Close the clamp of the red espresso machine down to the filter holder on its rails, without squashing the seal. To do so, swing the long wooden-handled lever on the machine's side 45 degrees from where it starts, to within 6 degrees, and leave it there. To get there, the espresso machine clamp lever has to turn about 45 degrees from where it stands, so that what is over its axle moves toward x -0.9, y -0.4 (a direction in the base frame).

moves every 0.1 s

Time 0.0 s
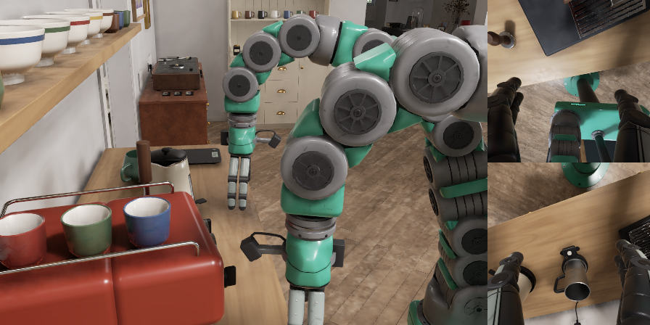C521 R500604480500600500485500401126t500425646i512574647m488574647e562528472 L521604369500600500514500599126t500575645i512426647m488426647e581521358

hold
R498500498499502500500t500506500i500494500m500494500
R495500495496505501500t500512500i500489500m500489500
R492499491493509501500t500511500i500489500m500489500
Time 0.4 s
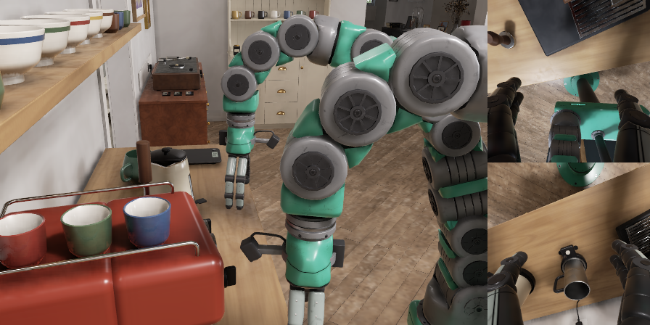C521 R499604479499600496480496402115t500434646i512565647m488565647e562528473 L521604369500600500514500599126t500575645i512426647m488426647e581521358

R489499488491513501500t500509499i500490499m500490499
R487498485490515501500t500507500i500489500m500489500
R487498485489516500500t500506500i500489500m500489500
R487496485488516500500t500506500i500488500m500488500
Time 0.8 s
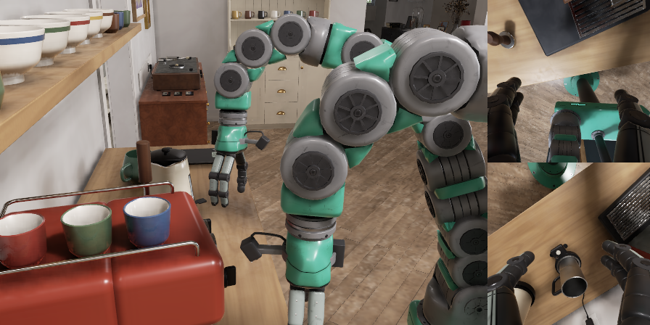C521 R493603472497598482459482411093t500442646i512553647m488553647e558530477 L521604369500600500514500599126t500575645i512426647m488426647e581521358

R487495485488515500500t500506500i500489500m500489500
R487494485488515499500t500507500i500489500m500489500
R486493486488515498500t500508500i500488500m500488500
R486492487488515498500t500509500i500490500m500490500
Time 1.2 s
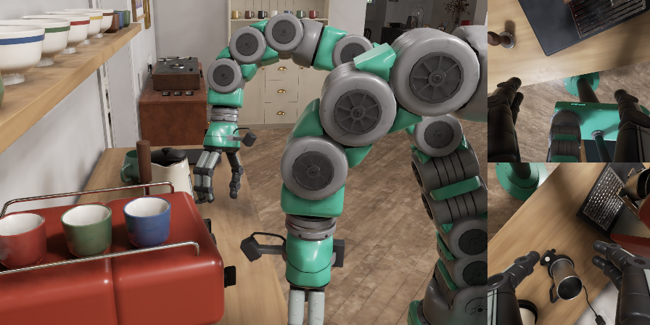C521 R487600466493594466440469426071t500451646i512539647m488539647e555532482 L521604369500600500514500599126t500575645i512426647m488426647e581521358

R487493487488515497500t500509500i500495500m500495500
R487492487488514496500t500509500i500497500m500497500
R487491487488514496500t500509500
R487489487487514496500t500503499i500495499m500495499
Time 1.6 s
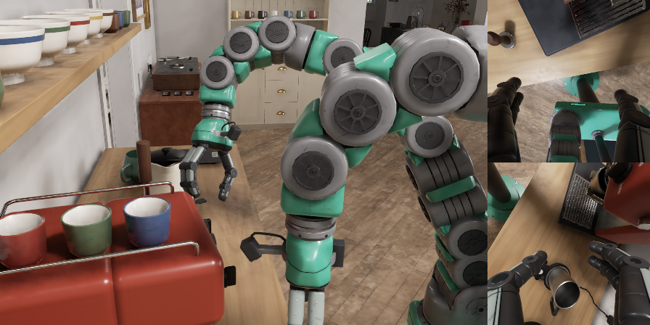C521 R482597460491588454426463444058t500460646i512535647m488535647e552535486 L521604369500600500514500599126t500575645i512426647m488426647e581521358

R487488488487514496500t500512498i500488498m500488498
R487488489487513495500t500502500i500499500m500499500
R487488489487513494500i500503501m500503501
R487487489487512493500t500497501i500506501m500506501
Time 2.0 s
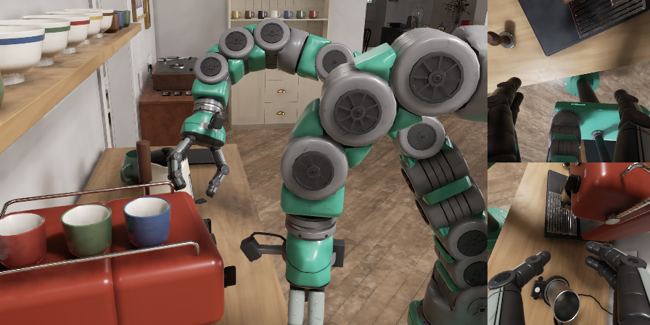C521 R476591454486578439413462470050t500465646i512532647m488532647e549538491 L521604369500600500514500599126t500575645i512426647m488426647e581521358

R488487490487512493500
R488486490487512492500
R488484490486511492500
R487484492486511492500
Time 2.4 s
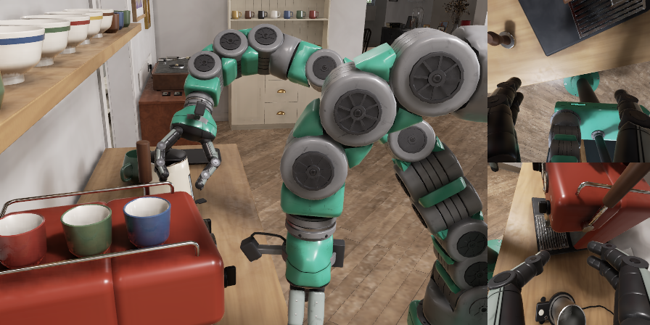C521 R471584450484567427405469493052t500464646i512534647m488534647e545542494 L521604369500600500514500599126t500575645i512426647m488426647e581521358

R488484493486510491500
R489483492487510490500
R489483493487509490500
R489482495486509490500
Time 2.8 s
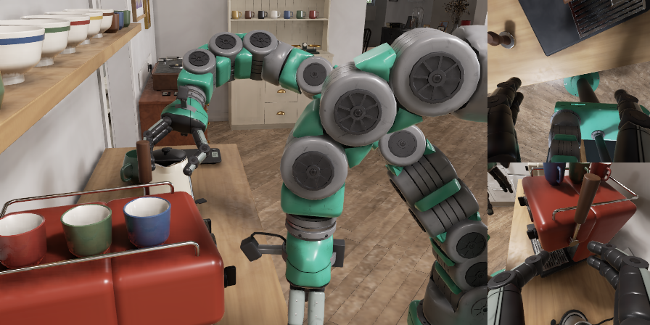C521 R466576447482555418402484511052t500464646i512534647m488534647e540546496 L521604369500600500514500599126t500575645i512426647m488426647e581521358

R489483495486508490500
R490484496487507491500
R492487497490505493500
R496492499494503496500
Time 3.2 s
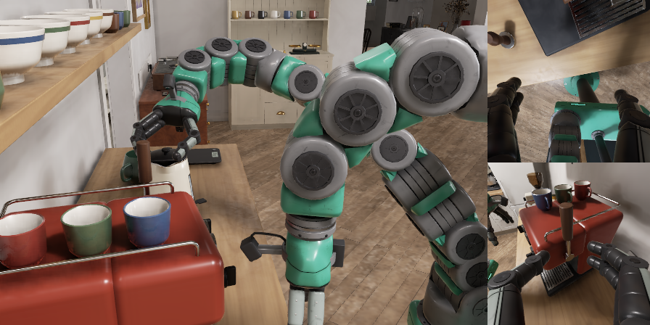C521 R462570445481543412402499521052t500464646i512534647m488534647e537551498 L521604369500600500514500599126t500575645i512426647m488426647e581521358

R498497499
hold
hold
R500500499t500501500i500499500m500499500
R499498493t500505500i500495500m500495500
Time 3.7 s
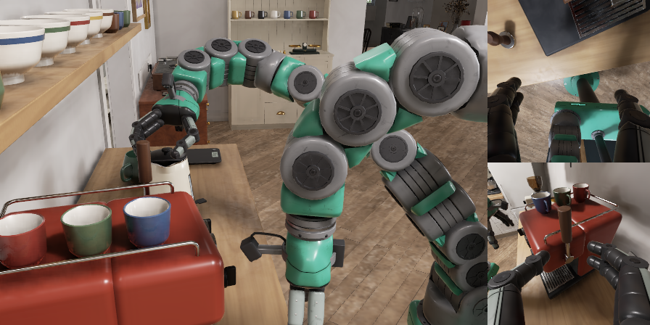C521 R462569445480542412402500522052t500464646i512534647m488534647e536551498 L521604369500600500514500599126t500575645i512426647m488426647e581521358

R499496485
R498495479t500505500i500495500m500495500
R497494477t500506500i500495500m500495500
R496494478t500506500i500495500m500495500
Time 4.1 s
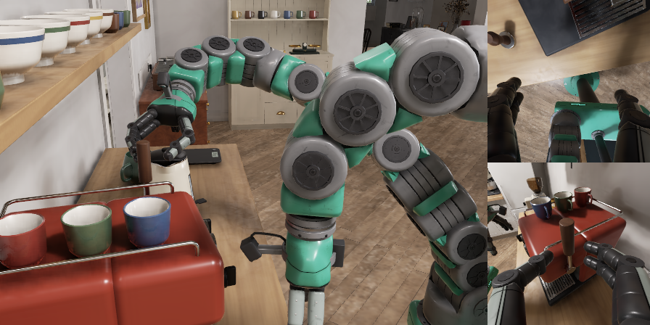C521 R461567437481543412402500521041t500470646i512528647m488528647e536550493 L521604369500600500514500599126t500575645i512426647m488426647e581521358

R496495480t500506500i500495500m500495500
R497496485t500506500i500495500m500495500
R498497490t500506500i500495500m500495500
R499498495t500506500i500495500m500495500
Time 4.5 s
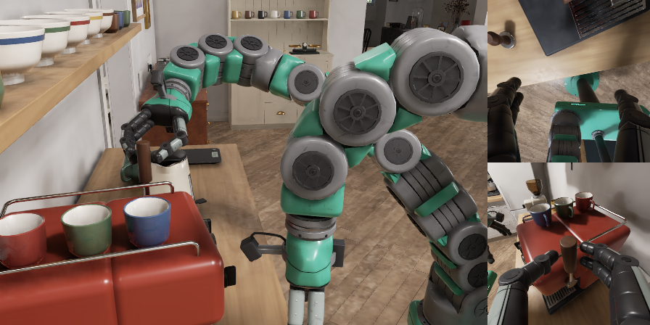C521 R460565430480543412402500522028t500478646i512523647m488523647e535549489 L521604369500600500515500599126t500575645i512426647m488426647e581521358

Rt500506500i500495500m500495500
R500500500t500506500i500495500m500495500
Rt500506500i500495500m500495500
Rt500500499i500494500m500498500
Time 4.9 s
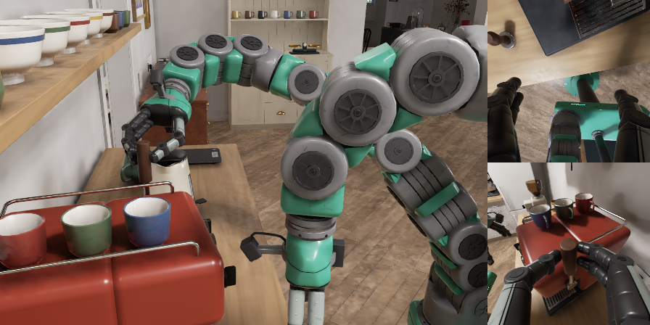C521 R460565430480542412402500522018t500483646i512518647m488518647e535549489 L521604369500600500515500599126t500575645i512426647m488426647e581521358

R504501501498500504500t500508497i500495498m500494498
R508501503497500508500t500521490i500485494m500485494
R515502505496500512500t500532483i500476488m500476489
R518503506495500516500t500531481i500470485m500471486
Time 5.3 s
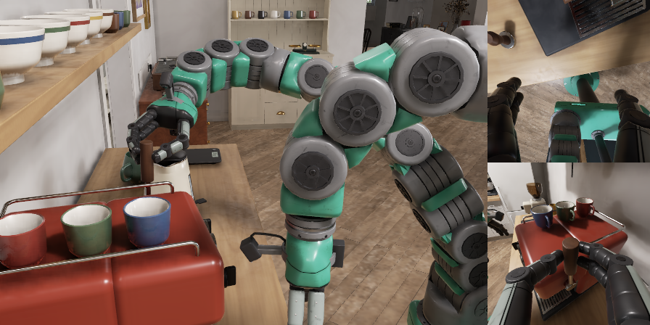C521 R462566430476536410403490522015t500487645i512519648m488518647e542547492 L521604369500600500514500599126t500575645i512426647m488426647e581521358

R520505507495500518500
R520507508495500519500
R520508508495500519500t500529482
R519509507495500518500
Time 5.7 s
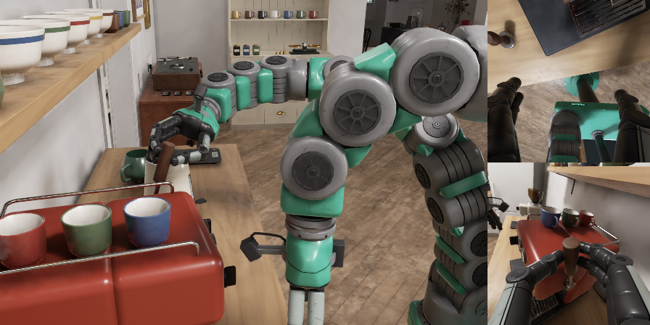C521 R470568433467521408409466525014t500487645i512518647m488518647e556549502 L521604369500600500514500599126t500575645i512426647m488426647e581521358

R518511507495499518500
R517512507495499518500
R515512506495499517500
R513512505496499515500e509525518
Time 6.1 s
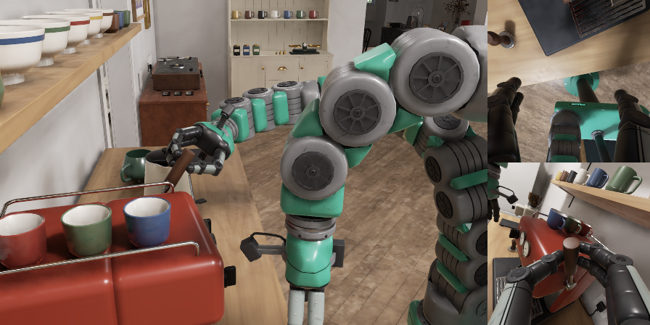C521 R476572435464504407421446528014t500487645i512518647m488518647e563560512 L521604369500600500514500599126t500575645i512426647m488426647e581521358

R511510504497499512500e506518512
R507508504498500508500e504513509
R504504502499500504500e501507505
Re500502502
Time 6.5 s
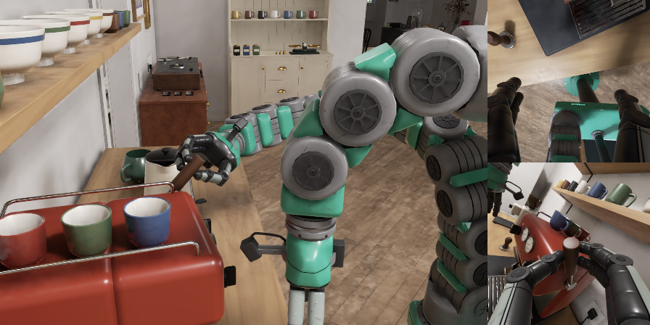C521 R479575435463496407428437531014t500487644i512518647m488518647e565566516 L521604369500600500514500599126t500575645i512426647m488426647e581521358

R502501501500499501500
hold
Rt500528483i500470484
R501501502t500522488i500476489m500478490
R501501503t500508497i500492497m500492498
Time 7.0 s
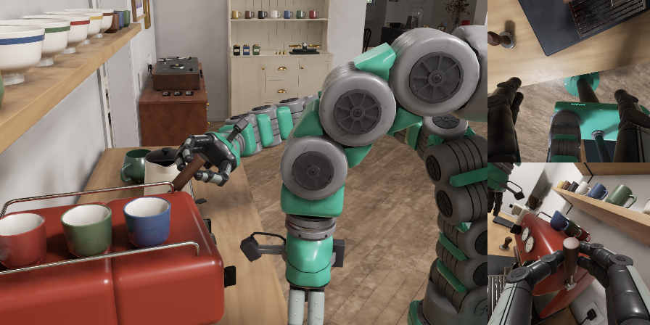C521 R479575435464496407429437530014t500487645i512518647m488518647e565567516 L521604369500600500515500599126t500575645i512426647m488426647e581521358

R502502504t500499500i500501500m500501500e500496501
R502503506i500502500m500502500e500494501
R501504509t500499500i500501500m500502500e500496503
R500504514t500498500i500501500m500502500
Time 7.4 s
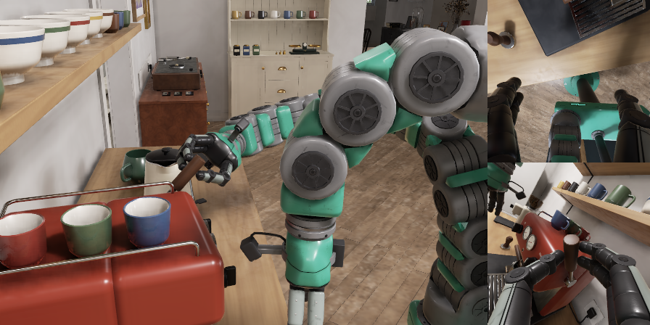C521 R480576438464496407429437530018t500485645i512522648m488519647e565565517 L521604369500600500515500599126t500575645i512426647m488426647e581521358

R499502521t500493500i500503499m500505500
R496495530t500487500i500508499m500510500
R492489537t500483501i500513499m500515500
R490485540t500481501i500516500m500517500
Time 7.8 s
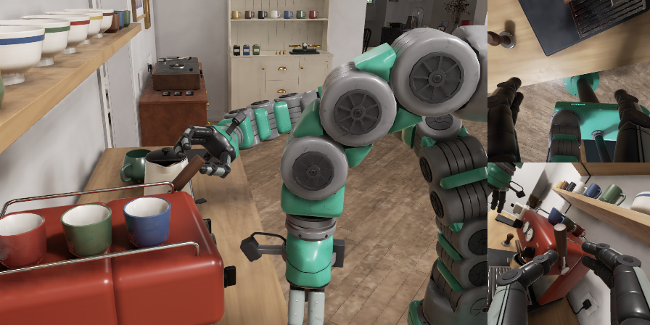C521 R478574450464496407429437530038t500474645i512528647m488528647e565565521 L521604369500600500514500599126t500575645i512426647m488426647e581521358

R490485536t500480500i500518499m500518499
R491487529t500480500i500518500m500519500
R493490520t500481500i500518500m500519500
R497493510t500481500i500519500m500519500
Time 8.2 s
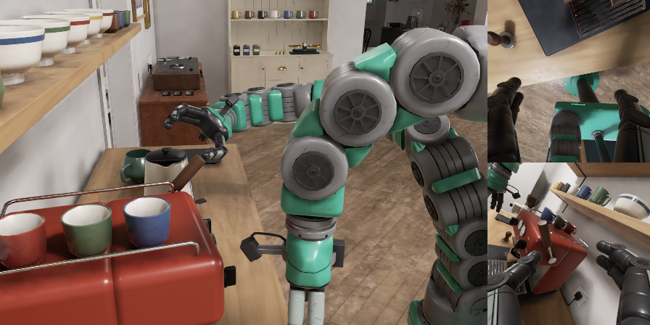C521 R474568463465497407428437530083t500450646i512549647m488551647e562564523 L521604369500600500514500599126t500575645i512426647m488426647e581521358

Rt500482500i500519500m500519500
R499500500t500482499i500518499m500518499
Rt500489500i500513499
hold
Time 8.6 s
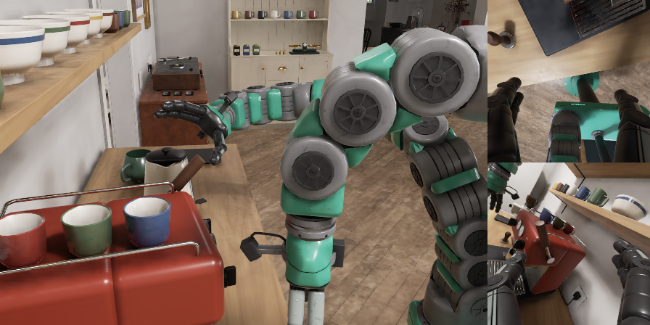C521 R474568463464496407428437530126t500428646i512572647m488573647e561564523 L521604369500600500514500599126t500575645i512426647m488426647e581521358

Rt500497500i500502500
hold
hold
Rt500499500
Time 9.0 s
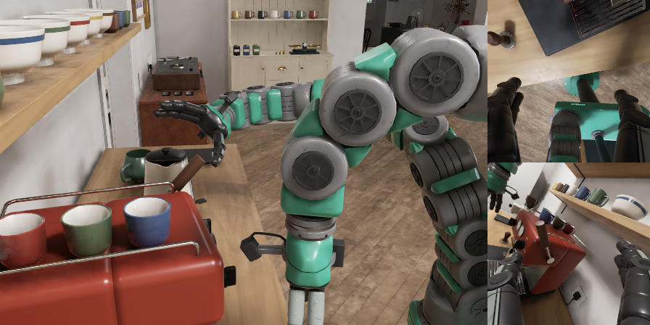C521 R474568463464496407429437530126t500425646i512574646m488574646e561564523 L521604369500600500514500599126t500575645i512426647m488426647e581521358

hold
hold
hold
hold
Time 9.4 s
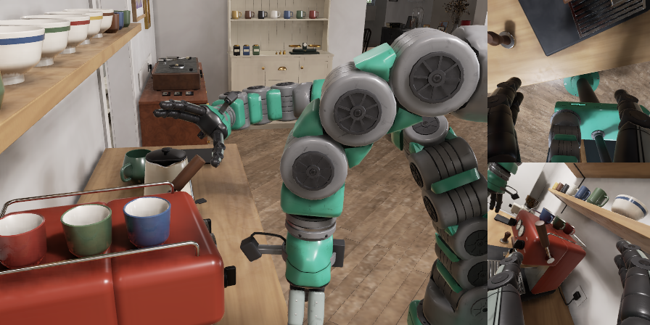C521 R474568463464496407429437530126t500425646i512574646m488574646e561564523 L521604369500600500514500599126t500575645i512426647m488426647e581521358

hold
hold
hold
hold
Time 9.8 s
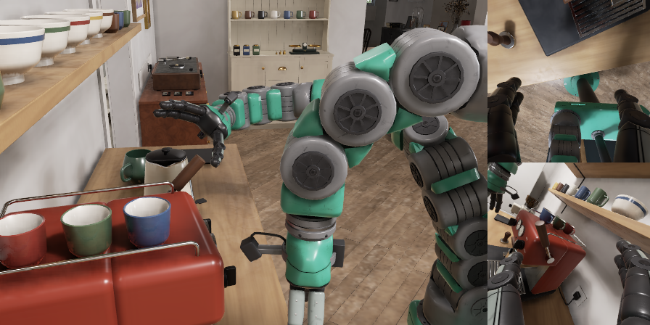C521 R474568463464496407429437530126t500425646i512574646m488574646e561564523 L521604369500600500514500599126t500575645i512426647m488426647e581521358

done
